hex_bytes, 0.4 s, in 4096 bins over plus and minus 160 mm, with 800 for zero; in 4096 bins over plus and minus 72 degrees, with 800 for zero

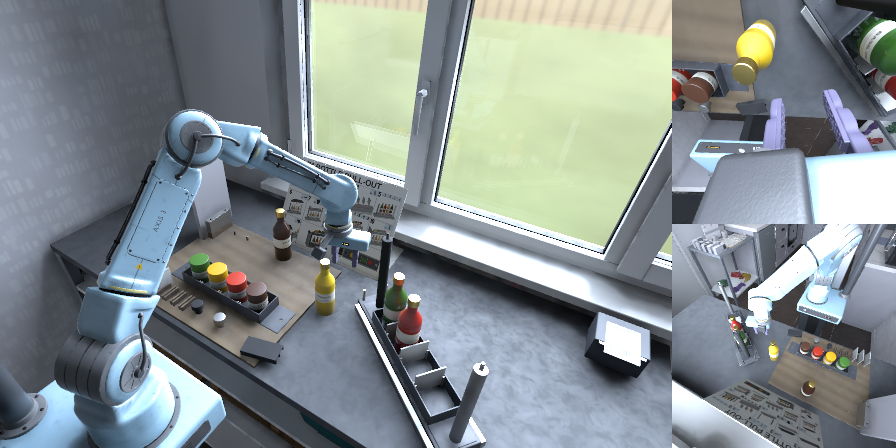R 12 658 764, 0 100 0, 96 0 -27, 39. Base. Camera 886, 1 58 81, 100 -1 0

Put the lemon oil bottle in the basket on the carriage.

9165558A180280082774A800800800
